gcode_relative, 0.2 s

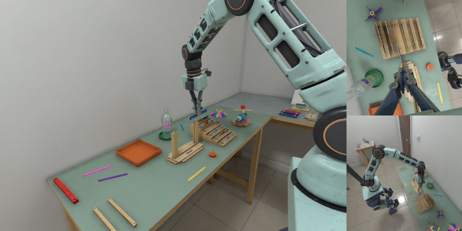R 487 -322 183, -3 -17 -98, -98 21 0, 1. Base. Camera 161 460 476, 48 -81 -35, -87 -50 -4

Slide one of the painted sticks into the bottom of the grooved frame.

G91 G1 X9.5 Y42.4 Z0.1 A-0.1 B0.0 C0.2 S0.1
